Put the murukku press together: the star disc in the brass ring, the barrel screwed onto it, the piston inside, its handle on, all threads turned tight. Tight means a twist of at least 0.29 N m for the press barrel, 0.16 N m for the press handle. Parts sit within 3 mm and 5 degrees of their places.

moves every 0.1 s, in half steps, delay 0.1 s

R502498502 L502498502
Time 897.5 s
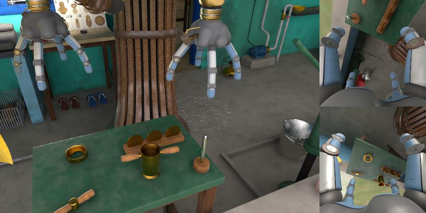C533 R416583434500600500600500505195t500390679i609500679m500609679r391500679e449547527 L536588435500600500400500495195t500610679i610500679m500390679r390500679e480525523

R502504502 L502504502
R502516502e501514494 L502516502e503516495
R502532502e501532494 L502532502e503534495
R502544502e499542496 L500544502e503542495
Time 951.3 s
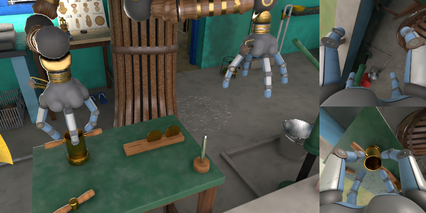C533 R432623405499600500588501548074t500453679i547500679m500547679r454500679e383568496 L589606461507599488400506494195t500610679i610500679m500390679r390500679e481543484

R500524508500554498500
R503522507502590500500
R503522505502604500500m502500502
R501522504502606498500t500500501
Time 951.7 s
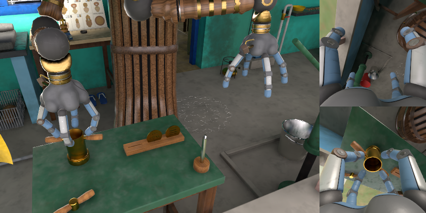C533 R432623405500600499600500506074t500453678i547500679m499547677r454500679e387571498 L589606461507599488400506494195t500610679i610500679m500390679r390500679e481543484

R501522506502606498500
R501524506500606500500t500499502m501500502e537516517
R501524506500606500500m501499502
R501524504500606500500
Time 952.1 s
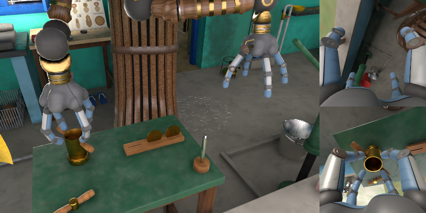C533 R432623405500600500574500433073t500454678i547500679m501547678r454500679e396574501 L589606461507599488400506494195t500610679i610500679m500390679r390500679e481543484

R501524504502604500500m499499502
R501524504500602500500m498499502
R501524506500600500500
R501524506500600500500m497501502e522508513
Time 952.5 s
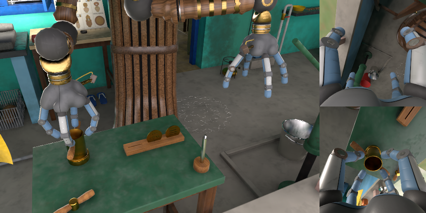C533 R432623405500600500506500400073t500453679i547500679m502546679r454500679e402576502 L589606461507599488400506494195t500610679i610500679m500390679r390500679e481543484

R499524506500602500500m497501502e518508512
R499524506500602500500m497502502e520508513
R499524506500602502500m497502502
R498526508502600502500m497503502
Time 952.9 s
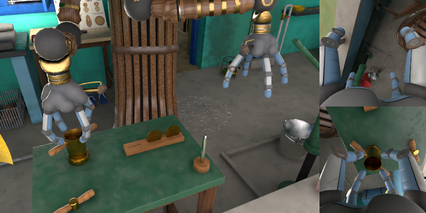C533 R432623405501600500435500424073t500452679i547500679m501545679r454500679e406577503 L589606461507599488400506494195t500610679i610500679m500390679r390500679e481543484

R498526508502600500500t500501501m497503502
R498526508500602502500
R498524508502602502500m498504503
R498526508502600500500t500502500
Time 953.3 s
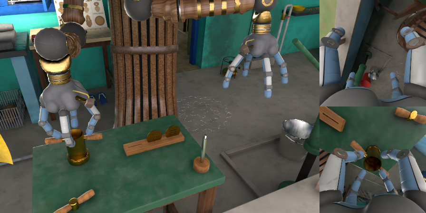C533 R432623405501600499401501489073t500452680i547500679m499545679r454500679e410578504 L589606461507599488400506494195t500610679i610500679m500390679r390500679e481543484

R498526510502574500500m499505503
R500526510502534502500
Rm500506503
hold
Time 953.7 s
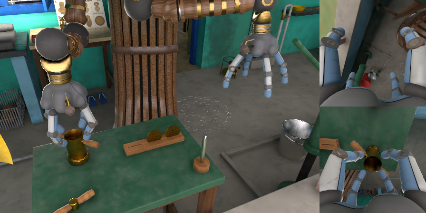C533 R432623405500600499405500531073t500453679i547500679m499545679r454500679e413579505 L589606461507599488400506494195t500610679i610500679m500390679r390500679e481543484

Rt500502500m500506503
R496508507
R497482503e490494488
R498472500502476498500t500502499m500507502
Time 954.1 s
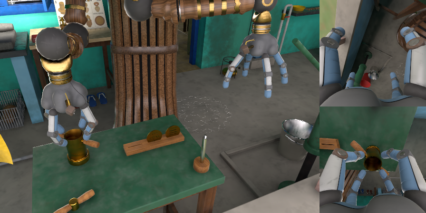C533 R432623405500600499405500531073t500454679i547500679m500547680r454500679e413579505 L589606461507599488400506494195t500610679i610500679m500390679r390500679e481543484

R500482502500436498500t500500499m500500499
R501496506500410500500t500499500m501497498
R501498504500404500500
R500498502500404500500m500498499
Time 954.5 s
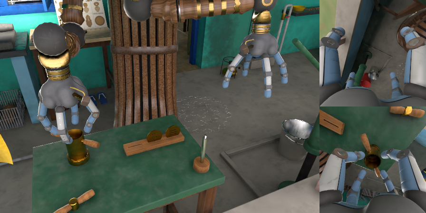C533 R432620405500600500402500480075t500454679i547500679m500549680r454500679e410578503 L589606461507599488400506494195t500610679i610500679m500390679r390500679e481543484

R500500500500404500500e478494489
R502502500500404500500m500499499
R500502502500404500500
R501500504500402500500
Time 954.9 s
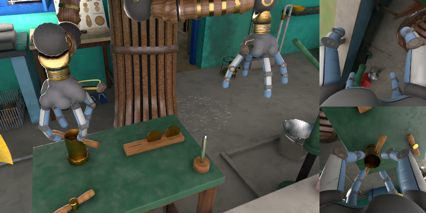C533 R432620405500600500441500419074t500454679i547500679m500547679r454500679e406577502 L589606461507599488400506494195t500610679i610500679m500390679r390500679e481543484

R500498502500400500500e474490488
R500500502500400500500
R500500502500400500500
R502500502500398500500e470488487
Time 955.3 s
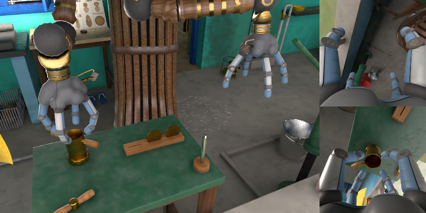C533 R432621405500600500514500401073t500454679i547500679m500547679r454500679e401576502 L589606461507599488400506494195t500610679i610500679m500390679r390500679e481543484

R502500500500398500500
R500500502500400500500
R500500502500400500500e463484483
R502500502500398500500
